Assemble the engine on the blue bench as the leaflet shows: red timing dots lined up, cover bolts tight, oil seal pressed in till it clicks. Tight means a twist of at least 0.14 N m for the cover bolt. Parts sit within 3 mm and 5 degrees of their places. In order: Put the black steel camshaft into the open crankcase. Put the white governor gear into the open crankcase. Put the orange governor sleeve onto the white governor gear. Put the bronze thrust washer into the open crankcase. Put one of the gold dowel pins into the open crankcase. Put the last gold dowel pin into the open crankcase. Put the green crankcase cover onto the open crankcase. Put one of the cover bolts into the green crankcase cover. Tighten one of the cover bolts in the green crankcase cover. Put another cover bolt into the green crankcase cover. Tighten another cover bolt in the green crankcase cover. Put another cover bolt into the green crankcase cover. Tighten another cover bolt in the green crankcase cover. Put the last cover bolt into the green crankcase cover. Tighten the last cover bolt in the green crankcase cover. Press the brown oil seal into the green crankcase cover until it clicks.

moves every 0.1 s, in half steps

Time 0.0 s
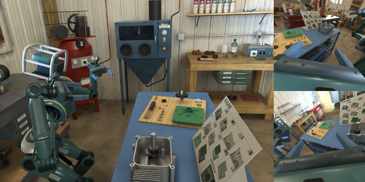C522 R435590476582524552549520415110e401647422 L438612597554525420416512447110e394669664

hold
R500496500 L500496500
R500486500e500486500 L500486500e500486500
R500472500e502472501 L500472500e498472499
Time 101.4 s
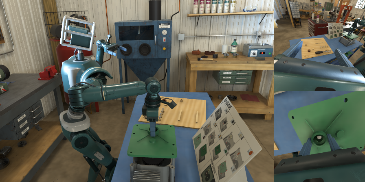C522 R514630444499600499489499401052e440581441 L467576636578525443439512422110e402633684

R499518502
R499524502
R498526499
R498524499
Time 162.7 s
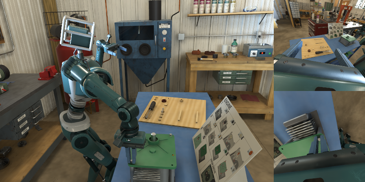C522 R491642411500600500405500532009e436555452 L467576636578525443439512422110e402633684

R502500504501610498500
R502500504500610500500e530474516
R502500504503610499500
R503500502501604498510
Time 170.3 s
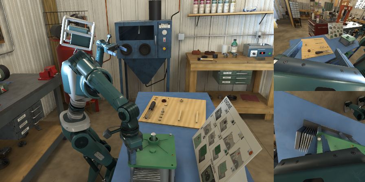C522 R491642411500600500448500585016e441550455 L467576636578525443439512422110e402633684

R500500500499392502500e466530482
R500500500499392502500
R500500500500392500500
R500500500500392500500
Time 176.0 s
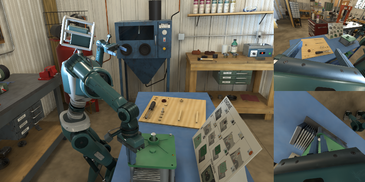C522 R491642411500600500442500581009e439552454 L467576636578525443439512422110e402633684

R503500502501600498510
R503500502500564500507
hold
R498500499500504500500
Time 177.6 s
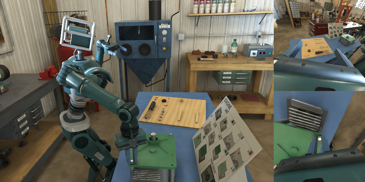C522 R491642411500600500412500453016e430563448 L467576636578525443439512422110e402633684

R500500500499392502500
R500500500500392500500e485530490
R498500499500392500500
R500500500500392500500
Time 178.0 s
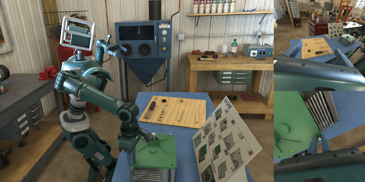C522 R491642411500600500473500404016e427569447 L467576636578525443439512422110e402633684

R500500500499392502500
R500500500499392502500e490526493
R500500500500392500500
R500502500500392500500
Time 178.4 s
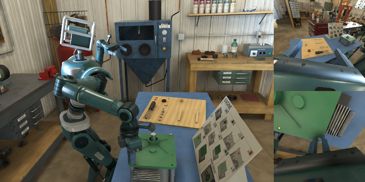C522 R491642411500600500551500414016e425574445 L467576636578525443439512422110e402633684

R500500500499392502500
R500500500499390502500
R500500500500390500500e493524495
R500500500500392500500
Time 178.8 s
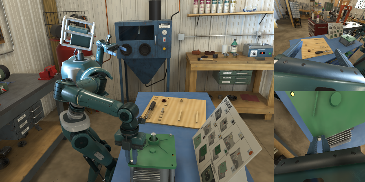C522 R491642411500600500597500477016e424577444 L467576636578525443439512422110e402633684

R500500500499392502500
R500500500499392502500
R500500500500398500500e497516498
R500500500500436500500
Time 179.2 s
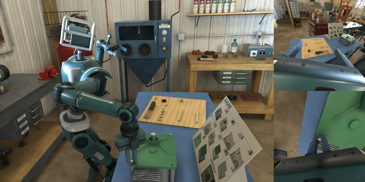C522 R491642411500600500585500553016e423581444 L467576636578525443439512422110e402633684

R500500500500476500500
hold
hold
R500500500500502500484
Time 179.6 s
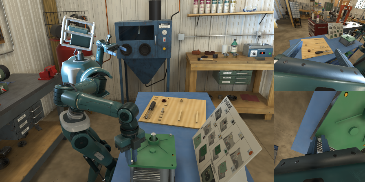C522 R491642411500600500579500561016e423581444 L467576636578525443439512422110e402633684

hold
hold
hold
R500500500500506500500
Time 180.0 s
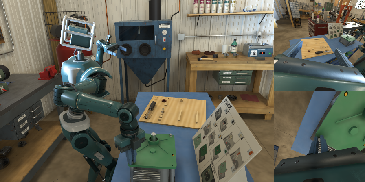C522 R491642411500600500579500561009e423581444 L467576636578525443439512422110e402633684

R500500500500544500500
R500500500500586500500
R500500500500606500500e502490501
R500500500501608498500
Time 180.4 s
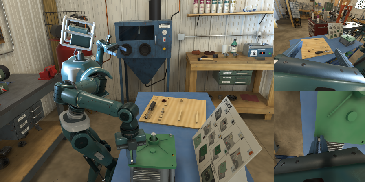C522 R491642411500600500599500513009e424579444 L467576636578525443439511422110e402632684

R500500500501608498500
R500500500501608498500
R500500500501610498500
R500500500500610500500e505486503
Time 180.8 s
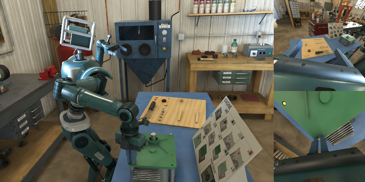C522 R491642411500600500578500438009e425575445 L467576636578525443439512422110e402633684

R500500500502608501500
R500500500501608498500
R500500500501610498500
R500500500500610500500
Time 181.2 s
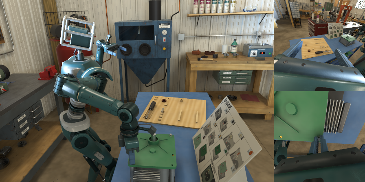C522 R491642411500600500509500400009e426571446 L467576636578525443439512422110e402633684

R499500502500608500500e508480506
R499500502500608500500
R499500502501608498500
R501500503503608499500
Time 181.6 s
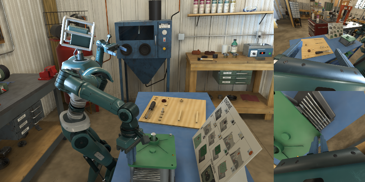C522 R491642411500600500435500424009e428566447 L467576636578525443439512422110e402633684

R501500503503608499500e514476507
R501500503503608499500
R501500503501610498500
R501500503500610500500e519474511
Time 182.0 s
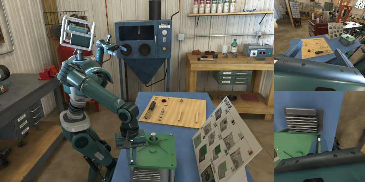C522 R491642411500600500400500495009e432560450 L467576636578525443439512422110e402633684

R501500503502608501500
R501500503503608499500
R501500503501610498500
R501502503501608498500
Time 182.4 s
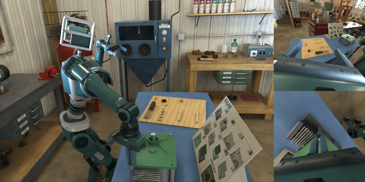C522 R491642411500600500427500569009e437554452 L467576636578525443439512422110e402633684

R503502502501608498500e529478515
R503502502503600499510
R503500502503564499507
R502500501500524500500
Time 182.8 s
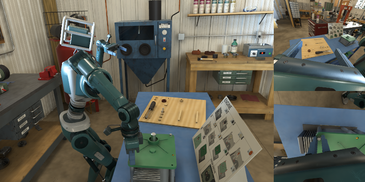C522 R491642411500600500486500599016e443550455 L467576636578525443439512422110e402633684

hold
R498500499500492500500
R500500500500454500500
R500500500500414500500
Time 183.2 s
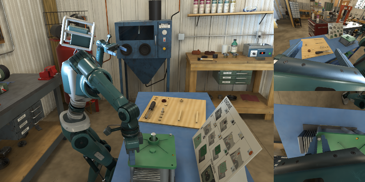C522 R491642411500600500474500597016e442551455 L467576636578525443439512422110e402633684

R500500500500394500500e465528481
R500500500499392502500
R500500500499392502500
R500500500499392502500e473530486
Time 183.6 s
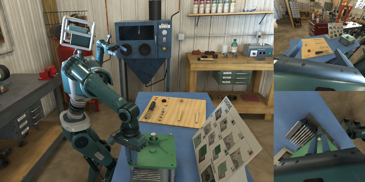C522 R491642411500600500413500550016e436556451 L467576636578525443439512422110e402633684

R500500500500392500500
R500500500500392500500
R500500500498390499500
R500500500498390499500
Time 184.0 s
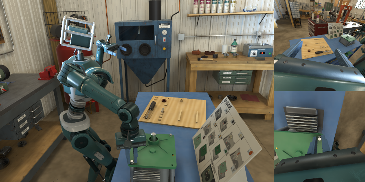C522 R491642411500600500404500472016e431562449 L467576636578525443439512422110e402633684

R498500499499392502500e484530489
R499500497499392502500
R500500500499392502500
R500500500500392500500
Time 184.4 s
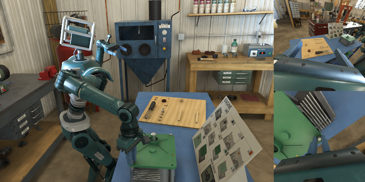C522 R491642411500600500454500411016e427568447 L467576636578525443439512422110e402633684

R500500500500392500500e488528492
R500500500500392500500
R502500501499390502500
R502500501499390502500
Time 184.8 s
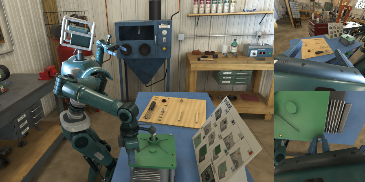C522 R491642411500600500532500405016e426573445 L467576636578525443439512422110e402633684

R500502500500392500500e491524496
R498502499500392500500
R498500499499392502500
R500500500499392502500
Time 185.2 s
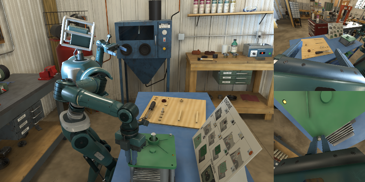C522 R491642411500600500590500457016e424577445 L467576636578525443439512422110e402633684

R502500501500390500500e496524495
R500500500500390500500
R500500500500392500500
R500500500499398502500
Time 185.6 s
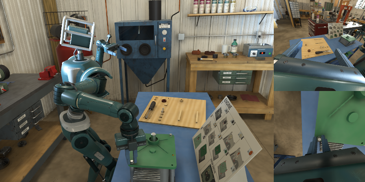C522 R491642411500600500593500536016e423581444 L467576636578525443439512422110e402633684

R500500500500436500500
R500500500500476500500
hold
hold
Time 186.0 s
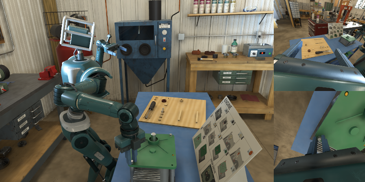C522 R491642411500600500579500561016e423581444 L467576636578525443439512422110e402633684

R500500500500502500484
hold
hold
hold
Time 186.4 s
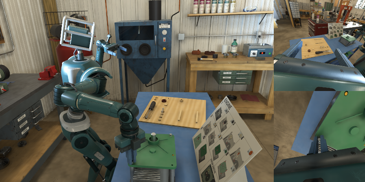C522 R491642411500600500580500561009e423581444 L467576636578525443439512422110e402633684

R500500500500506500500
R500500500500544500500e500500500
R500500500500584500500
R500500500500604500500
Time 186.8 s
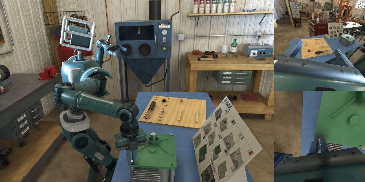C522 R491642411500600500597500524009e424580444 L467576636578525443439512422110e402633684

R500500500501608498500
R500500500501608498500e501488503
R500500500501608498500
R500500500501608498500
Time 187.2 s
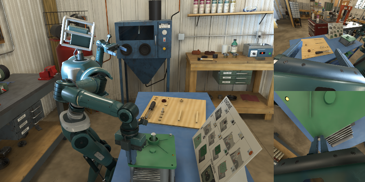C522 R491642411500600500585500447009e424577445 L467576636578525443439512422110e402633684

R500500500500608500500e505484503
R500500500500608500500
R502500501501608498500
R500500500501608498500
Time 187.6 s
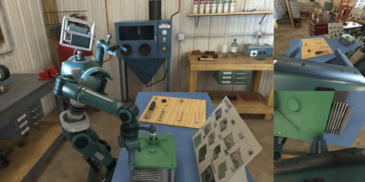C522 R491642411500600500521500402009e425573445 L467576636578525443439512422110e402633684

R500500500501608498500e507482505
R500500500500608500500
R502500501501608498500
R502500501501606498500
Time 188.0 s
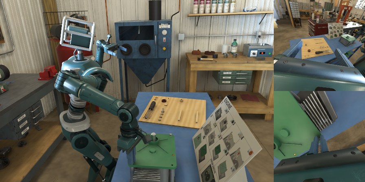C522 R491642411500600500444500417009e427568447 L467576636578525443439512422110e402633684

R502500501501606498500e511480505
R502500501503608499500
R502500501503608499500
R502500501500608500500
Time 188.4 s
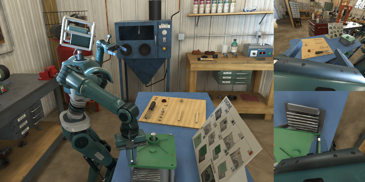C522 R491642411500600500402500482009e430563448 L467576636578525443439512422110e402633684

R502500501500608500500e518476510
R502500501501608498500
R502500501501606498500
R502500501501606498500
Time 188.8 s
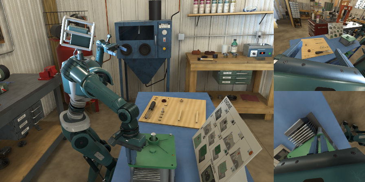C522 R491642411500600500418500557009e435557451 L467576636578525443439512422110e402633684

R502500501501600498500e524476512
R502500501500566500500
hold
hold
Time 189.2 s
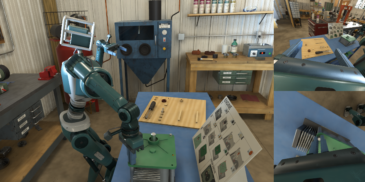C522 R491642411499600500446500584009e438553453 L467576636578525443439512422110e402633684

hold
R502500501501500498510
R502500501501500498509
hold
R498500499
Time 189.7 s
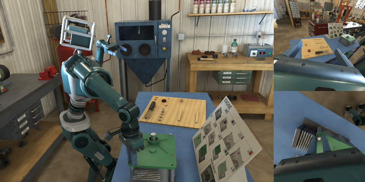C522 R491642411500600500446500584018e438553453 L467576636578525443439512422110e402633684

R498490499
R498470499
R500448500500500500504
R499436502
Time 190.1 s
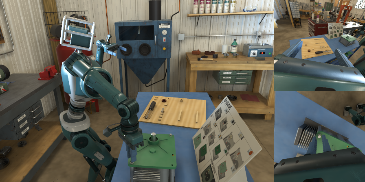C522 R491636411500600500446500584022e437551454 L467576636578525443439512422110e402633684

R499438502
R498450499e492488509
R500470500e495496504
R500488500e499500502
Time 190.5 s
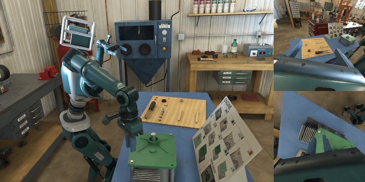C522 R491626411500600500446500584022e435548457 L467576636578525443439512422110e402633684

R500498500500500500503e502500501
Re501500498
hold
hold
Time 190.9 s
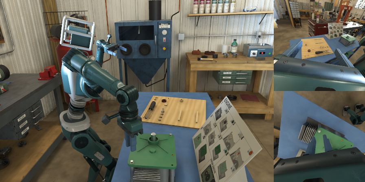C522 R491626411500600500446500584025e435548457 L467576636578525443439512422110e402632684

hold
hold
B500499496
B498497483
B496494465
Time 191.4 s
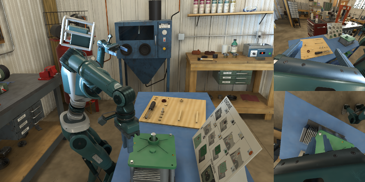C522 R486625408500600500448500586025e433548456 L469577633576525440436511424110e405633683

R499502497 B495491449
B494489439
B494489436
B494490439
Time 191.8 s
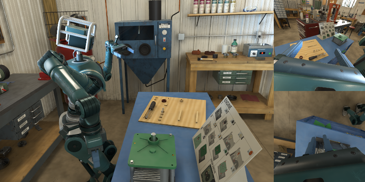C522 R457626390500600500465500594025e415548447 L481576615564525427424512436110e425633676

B495492449
B496494463
B498497482
hold
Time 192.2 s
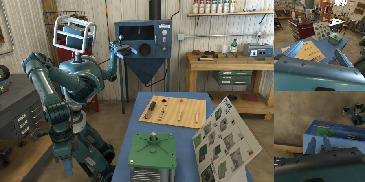C522 R441626383501600500473500596025e401548443 L485576605557525422418512444110e438633670

hold
hold
hold
R515502525498496499500 L486500513
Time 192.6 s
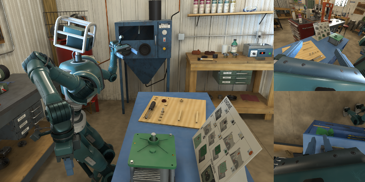C522 R442626384500600500473500596025e402548444 L485576605558525422418512443110e438633670

R528502551498492499500e486486520 L474500523
R531500558496490499500e449524506 L476500525
R529500549493488500500e429556490 L484500516
R528502544493486500500e440560488 L487500508
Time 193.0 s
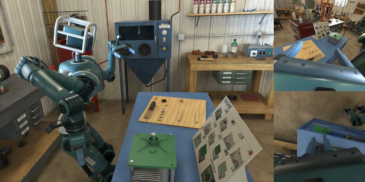C522 R448626395501600496465504594025e393552445 L480576610558525422418512443110e434634672

R530502548493482500500e460546492 L490500508
R542502563487476501500e470540494 L494502508
R552502575481472499500e476542488 L498500503
R556504578481468499500e486554478
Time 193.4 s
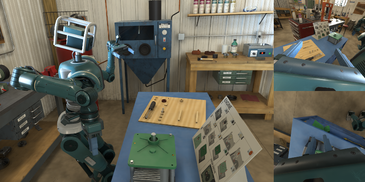C522 R457626409503599485448514584025e386562443 L479576611558525422418512443110e433634672

R558504574480468501500e502562465
R560504571480468501500e521550463
R561502569480466501500e539520469
R563502570482466502500e552500470
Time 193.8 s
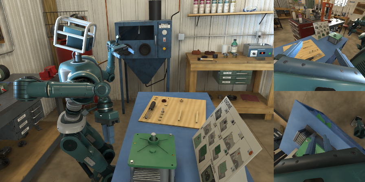C522 R470627425508595471429526566025e390571436 L479576611558525422418512443110e433634672

R566504570484466501500e566498468
R570504568488464504500e580502465
R571504566489462505500e589498469
R571506569494462505500
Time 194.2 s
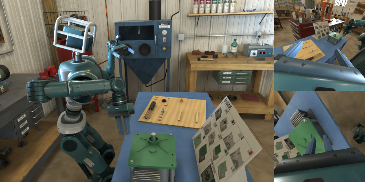C522 R485628439514593465414528542025e406570429 L479576611558525422418512443110e433634672

R571506569497462505500
R573506567499462504500
R573506567499462504500
R573506567499462504500
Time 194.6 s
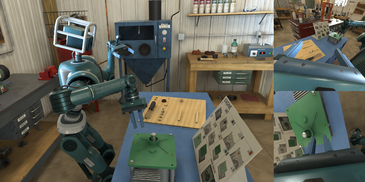C522 R501629454519593469404525516025e429579424 L479576611558525422418512443110e433634672

R571506566501462503500
R570508568501462503500
R567508568500462500500e604596526
R566508573500460500500e594580536
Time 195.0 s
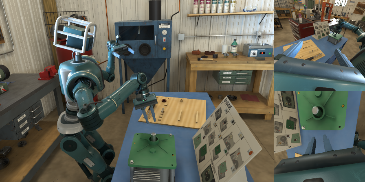C522 R515630468526593476404523488025e452599426 L479576611558525422418512443110e433634672

R562506575499460497500
R557508579501462498500e574540544
R554510581503462499500e564520542
R547510586504462501500e558510540
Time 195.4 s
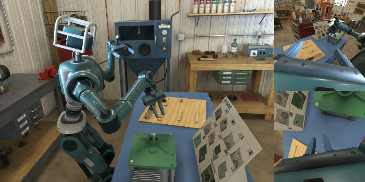C522 R527632486531594485411524461025e468609436 L479576611558525422418512443110e433634672

R541512589506462502500e554512542
R534512592507462505500e555506548
R526514593506462509500e552502548
R517514595504464512500e553502554
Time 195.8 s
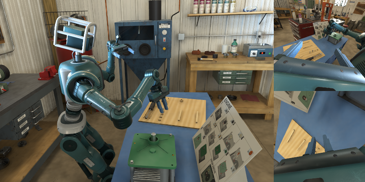C522 R534635505529596497424521439025e480610446 L479576611558525422418512443110e433634672

R512516596504464515500e552496558
R506518597500466517500e550494561
R500518595499466519500e550484569
R496520597497466518500e546488573
